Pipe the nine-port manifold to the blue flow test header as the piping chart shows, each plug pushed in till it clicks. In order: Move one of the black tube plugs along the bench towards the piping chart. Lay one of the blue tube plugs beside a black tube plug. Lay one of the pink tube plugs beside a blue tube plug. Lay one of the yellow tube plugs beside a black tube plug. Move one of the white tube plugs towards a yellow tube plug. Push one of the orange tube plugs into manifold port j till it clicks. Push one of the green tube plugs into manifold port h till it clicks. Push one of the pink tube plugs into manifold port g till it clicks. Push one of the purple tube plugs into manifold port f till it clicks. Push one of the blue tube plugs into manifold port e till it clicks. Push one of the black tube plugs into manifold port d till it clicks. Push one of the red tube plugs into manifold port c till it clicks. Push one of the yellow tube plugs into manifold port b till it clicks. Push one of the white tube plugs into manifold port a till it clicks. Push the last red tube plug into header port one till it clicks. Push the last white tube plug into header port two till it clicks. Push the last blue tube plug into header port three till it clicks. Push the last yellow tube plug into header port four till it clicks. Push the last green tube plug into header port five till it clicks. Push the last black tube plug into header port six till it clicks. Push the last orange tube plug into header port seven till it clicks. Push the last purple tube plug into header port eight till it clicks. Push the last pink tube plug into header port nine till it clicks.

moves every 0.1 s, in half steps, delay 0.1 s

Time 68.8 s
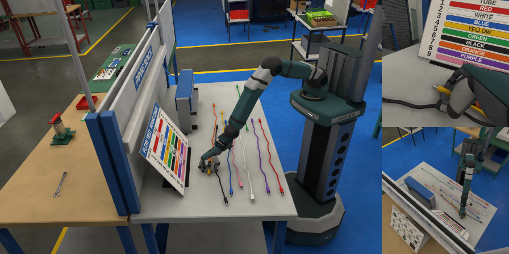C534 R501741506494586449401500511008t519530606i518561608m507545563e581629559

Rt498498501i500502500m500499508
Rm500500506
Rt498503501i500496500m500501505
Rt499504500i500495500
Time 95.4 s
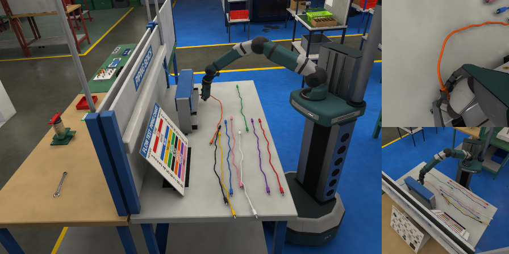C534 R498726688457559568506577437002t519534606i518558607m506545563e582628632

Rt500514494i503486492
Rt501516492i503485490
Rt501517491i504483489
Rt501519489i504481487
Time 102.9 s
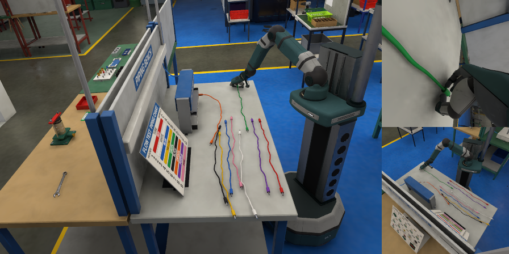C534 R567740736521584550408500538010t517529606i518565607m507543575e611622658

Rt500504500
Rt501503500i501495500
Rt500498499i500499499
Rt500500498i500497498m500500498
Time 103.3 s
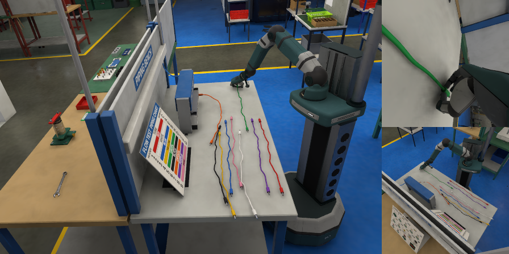C534 R567740736521584550408500538004t518533607i518560608m507543575e611622658

Rt501503497i501495497m500500497
Rt501506497i501494497m500500497
Rt501505498i501495498m500500497
R500500500t500505499i501494498m500500497
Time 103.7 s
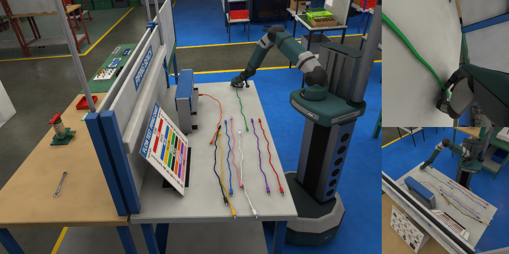C534 R567740736521584550408500538003t518534605i518559606m507543572e611623658

Rm500500497
Ri501493498m500500497
Rt500505498i501493497m500500497
hold
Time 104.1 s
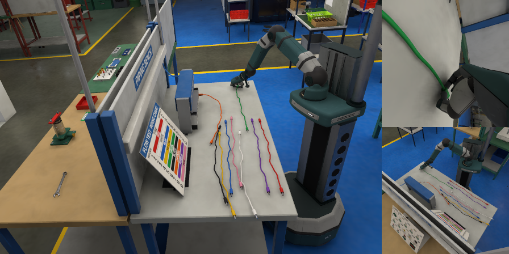C534 R567740736521584550408500538002t518534605i518558607m507543568e611622658

Rm500500497
R502498502t500508497i502491496
R502480502t501514493i503486491m500501498
R500454500t501516491i503484489
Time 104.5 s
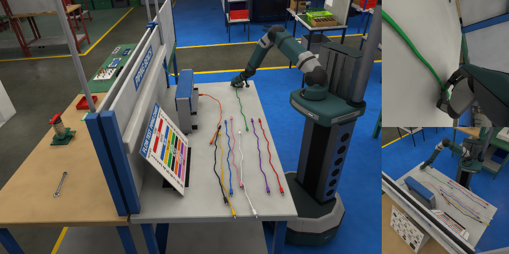C534 R567739736521584550408500538002t518534606i519558608m507544564e611621658

R496426496500496498500t501512494i502487492m500501498
R489408491500492494500t500507497i501491495m500501498
R475408482503484490500t501508497i500490494
R464420472503478484500
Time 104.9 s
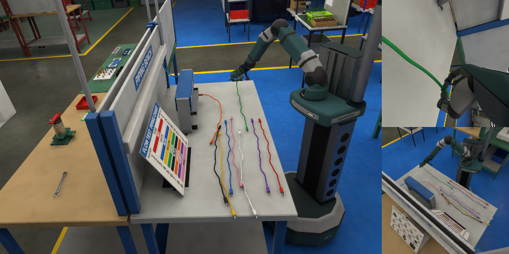C534 R564722734521583552406503533002t517534605i520558608m507545562e614610650

R458442463503472480500t501507497i500491494
R456464461503470480500t501507497
R457482459503470480500
R455492459503470480500
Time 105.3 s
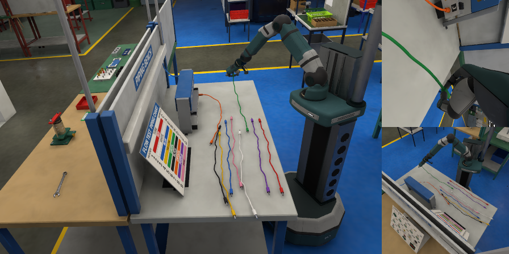C534 R556713727521578559402517513003t518534606i518558608m507545562e613605643

R455498457503468480500
R457500457505468480500
R459502455505468482500
R459502453505468482500
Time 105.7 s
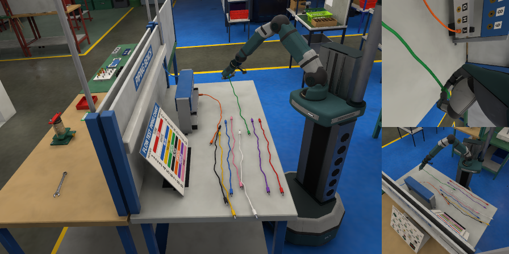C534 R547712718517573566405530491003t518534606i518558608m507545562e609605640

R461502453505468482500
R461502453505468482500
R463502453505468484500
R463502453505468484500
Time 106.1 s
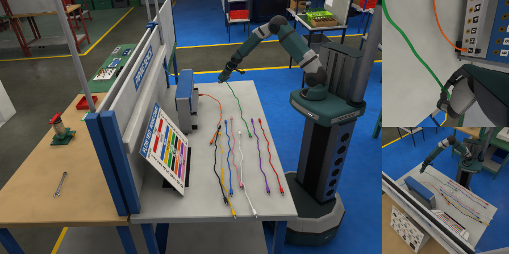C534 R538713709510568572414543471003t518534606i518558608m507545562e605605636

R465502452505468484500
R467502450505468484500
R469502450505468484500
R469502450505466484500
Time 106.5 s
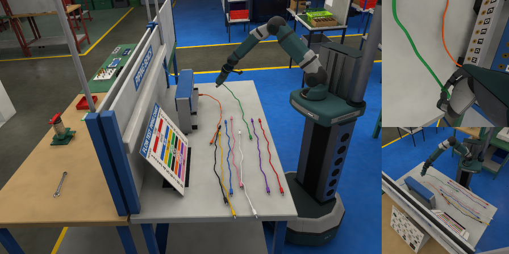C534 R531713699500565576429553455003t518534606i518558608m507545562e602604632

R469502452507466484500
R469502452507466486500
R471502450505468486500
R473502448505468486500
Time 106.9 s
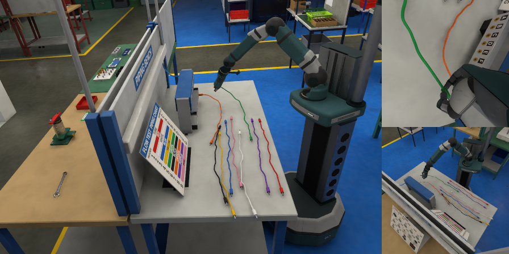C534 R525713689488561578448563442003t518534606i518558608m507545562e600604628

R475502448505466486500
R475502448505466486500
R477500448505466486500
R477502448505466486500
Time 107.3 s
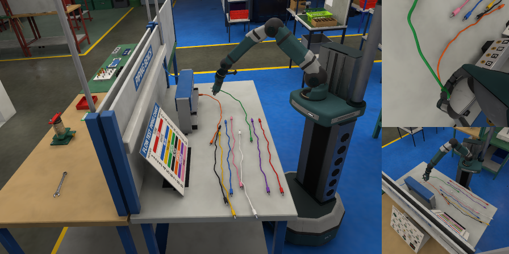C534 R519713678475560576469570435003t518534606i518558608m507545562e597604624

R473512448505464488500
R469524454505466488500
R466540464505474492500
R466552476502482496500i502490493
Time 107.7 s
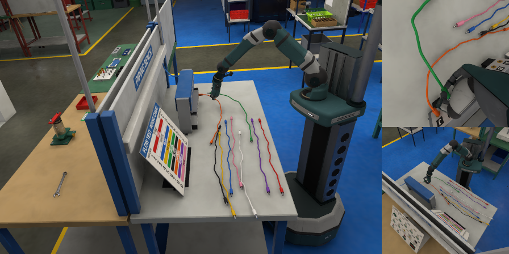C534 R513718669463560571491574433003t518534606i518558608m507545562e593607622

R471550488500490498500t501510496i503488492m500500501
R478538495t500507497i502490493
R488520497500498500500i501491494
hold
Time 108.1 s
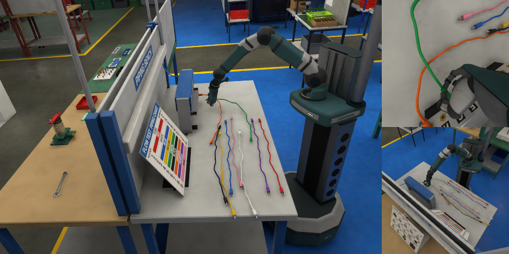C534 R508727667460560570495574433003t518534606i519558607m507545563e587614623

hold
Rt501507497
hold
hold
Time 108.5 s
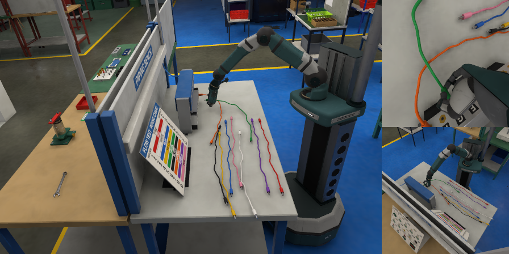C534 R508726667460560570495574433003t518534606i519558607m507545563e587614623

R500498504
R493498520500502498500
R486498535498502494500
R479500547497504492500
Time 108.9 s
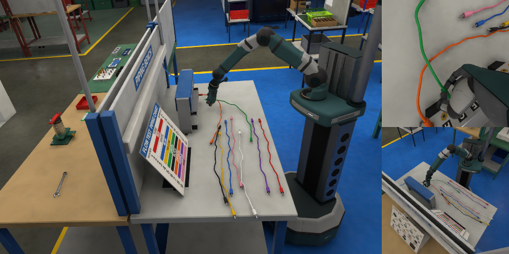C534 R506726671462561570496574433003t518534606i519558607m507545563e586616624

R475498548496504494500
R474498532498502496500
R477498515
R486500503
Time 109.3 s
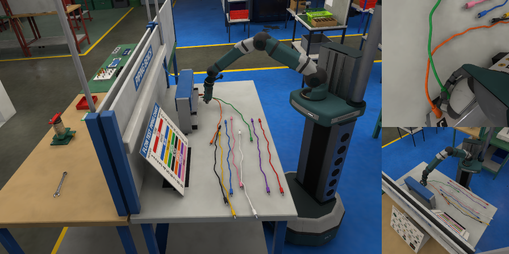C534 R501726678465563569497573432003t518534606i519558607m507545563e583622628

hold
hold
hold
hold
R498500500
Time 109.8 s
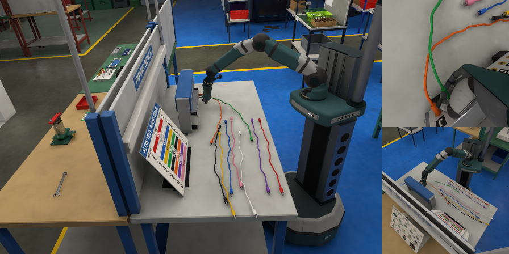C534 R501726678465563569497573432003t518534606i519558607m507545563e583623628

R494500502500498500500
R490500501
R490500499500498500500
R490500499502494500500
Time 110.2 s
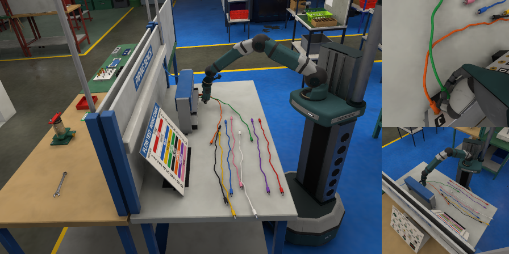C534 R499726678465563569498573432003t519534606i519558607m507545563e582624628

R488498501502494500500t500509496i502489493
R484498503t499512495i502488492
R500500500t499514493i502486491
Rt499515493
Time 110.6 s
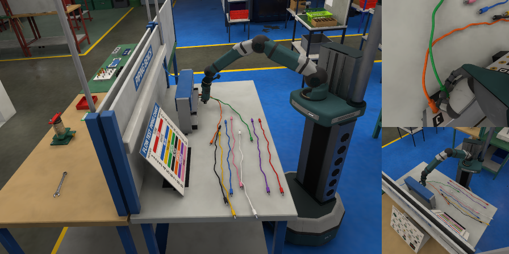C534 R498726678463562569500574433002t519534606i520557606m507545563e582625628

R504500500t500516492i501485491
hold
hold
hold
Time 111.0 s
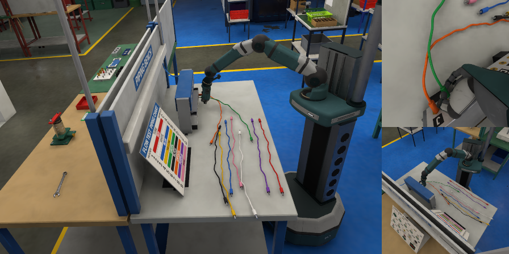C534 R499726678463562569500574433002t518534606i520557607m507545563e582624628

Rt501513493i501486491m500500499
R502498500t501509496i501490494
R504498500t501508496
R508498501
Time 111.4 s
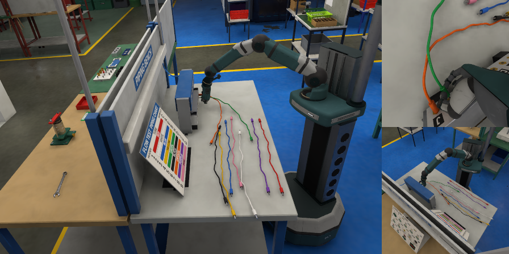C534 R499726678463562569500574433002t517534606i521557607m507545562e582624628

R508500501
R506500500
hold
hold
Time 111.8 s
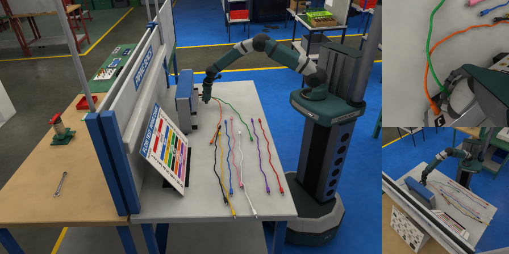C534 R500726678463562569500574433002t517534606i521557607m507545562e583623628

R500500500
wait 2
R496500502
R494500502
R492500501
R492500499
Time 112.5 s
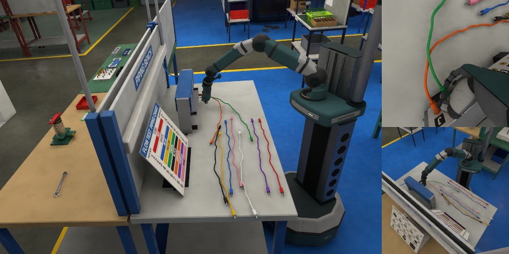C534 R499726678463562569500574433002t517534606i521557607m507545562e582624628

R492500497496508498500t502509496
R492498495492516497500
R492498497494512498500
R490498499
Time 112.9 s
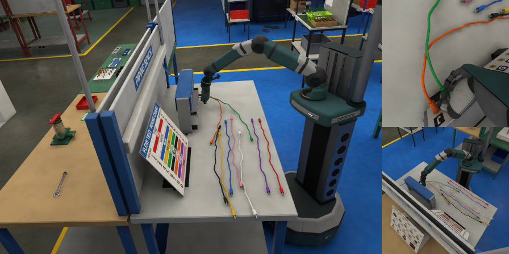C534 R498726678468565569496572430002t518534606i521557607m507545562e581626628

R490500501t502509496
R490500501t502511495i500489493m500500501
Rt502513494i500487492
R494498502t501515493i500486491
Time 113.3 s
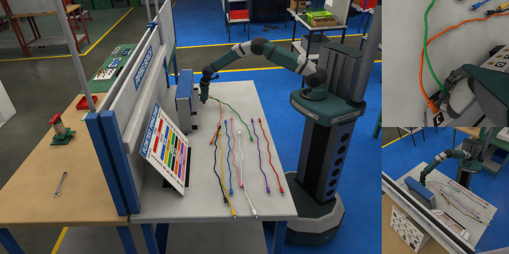C534 R497726678469566569496571430002t519534606i521557607m507545563e580628628

Rt502517491i501484489
Rt502518489i502482487
Rt503519489
R494496502
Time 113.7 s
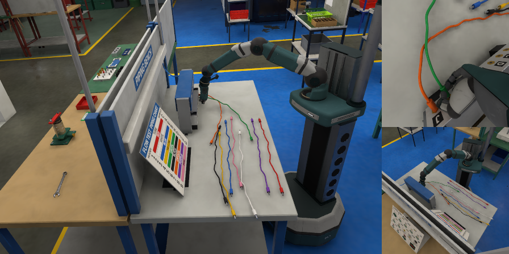C534 R496727678469566569496571430002t519534606i519557608m507545563e580628628

R490496501
R486494501
R484494503
R482494503
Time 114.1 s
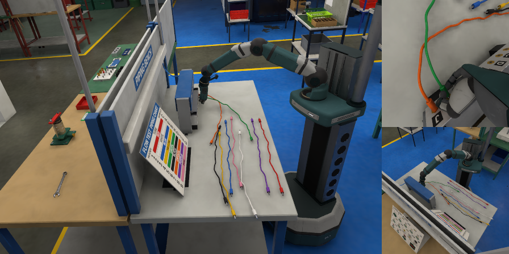C534 R495726678469566569496571430002t521535606i519558608m507545563e580630628

R480494503
R480494505502498502500
R478496505t498519489i504481487
hold
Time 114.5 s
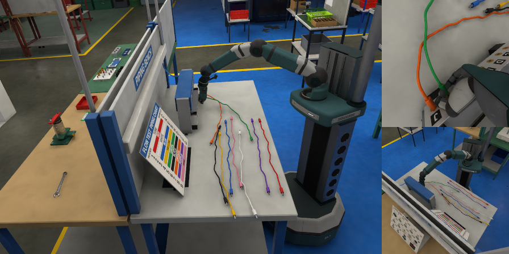C534 R494726678469566568497571430001t524536605i518558608m507545563e579631628

hold
hold
R492496503t498510495i502490494
R502496502t500500499i500499500
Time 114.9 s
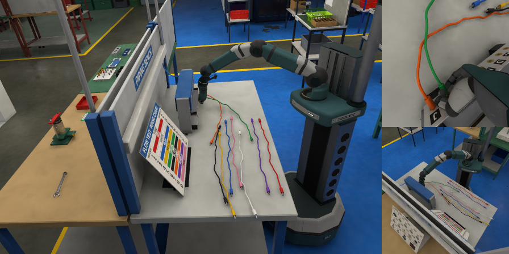C534 R494726678468566568497572430001t524536605i519558608m506545563e579630628

R506496502500504502500t500498501i499502500
R508498503t500496501i499504500
R510500503t500497500
R512500501
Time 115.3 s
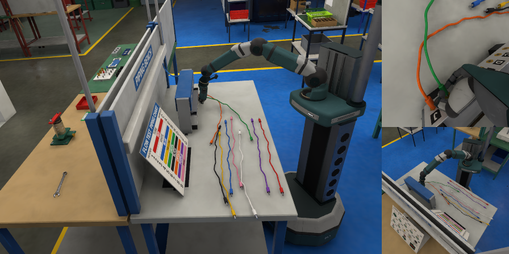C534 R495726678468565569496572430007t524532606i518562608m507545563e580628628

R510500501t498500500i500502500m500499504
Rt496500500m500498507
Rt496500500m500498508
Rt496499500i499500499m500500506
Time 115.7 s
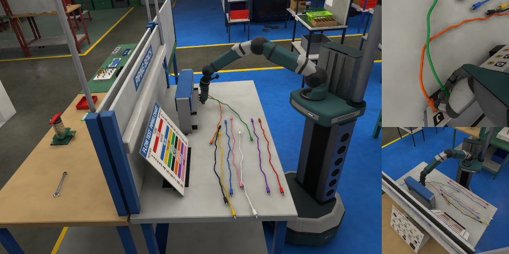C534 R497726678469565569496572430007t520532606i518563608m507543570e581627628

Rt497505500i500494499m500500505
R498500498
Rt500504500
R500500500t500498500i500499500
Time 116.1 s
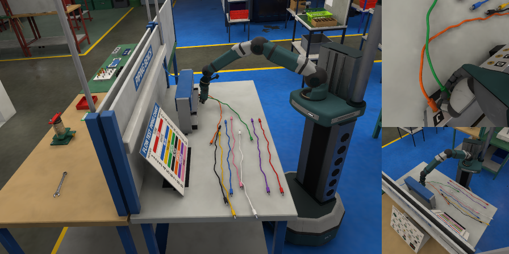C534 R497726678469565569496572430002t518535606i518559608m507543574e581627628

Rt501505497i502493496m500500498
Rt502513492i503486491m500500497
Rt503518489i504482488m500500497
Rt502517489m500500497
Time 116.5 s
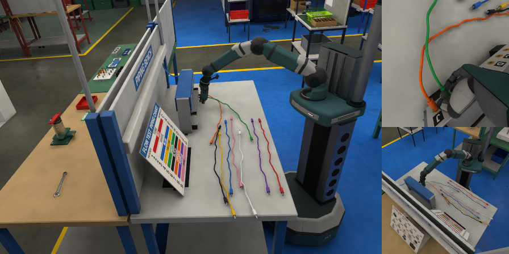C534 R496726678469565569496572430001t518535606i519559608m507543572e581627628

R498500500t502519489i503481488m500500497
R492498501m500500497
R488498501m500500497
R486498501500500500500m500500497
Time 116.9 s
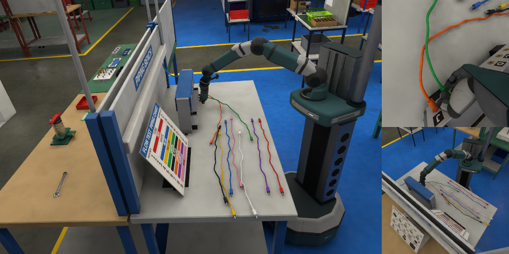C534 R496726678469565569496571430001t519535606i519559608m507543568e580628628

R484498503
R482498503i503481487m500500497
R480498503
R480496503
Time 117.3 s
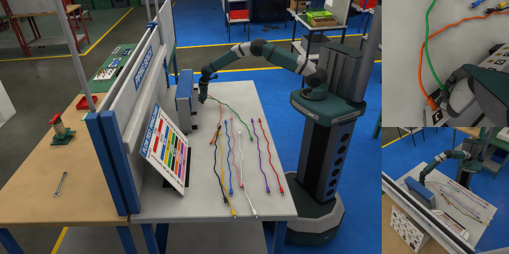C534 R495726678469566569496571430000t520536605i519559608m507543564e579630628

R482496501t499517490m500501499
R486496501
hold
hold
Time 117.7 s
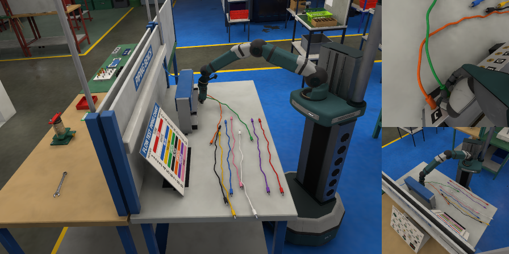C534 R494726678469566569497571430000t520536605i519559608m506544563e579631628

R490496501t500512494i502487493m500501500
R494494500t500503499i500496499m500501500
R501484488500500500500t500498500i500501500m500499500
R510470475500498500500t500496501i499504500m500499500
R526446468t499493500i499507499m500499501
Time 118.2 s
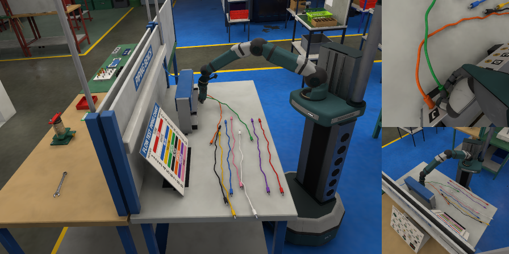C534 R494723675467565568497572430002t520535606i519560608m506544563e580626627

R540432469500502502500t498491501i498509499m500500506
R544440469498512506500m500500508
R540462465493524508500t498496500i499503500m500501507
R535482460491530511500m500500505
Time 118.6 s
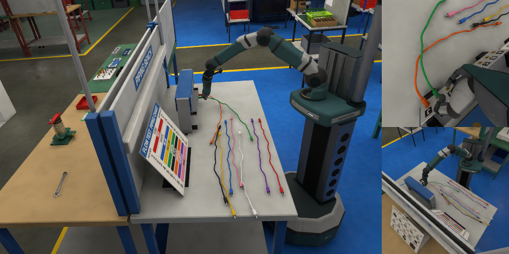C534 R503712669470565570489570430015t518526606i517569607m506543570e588612622

R531494460491532513500m500500503
R529500460491532513500t499500500m500500502
R529500460489532513500
R529500460489532513500m500500501
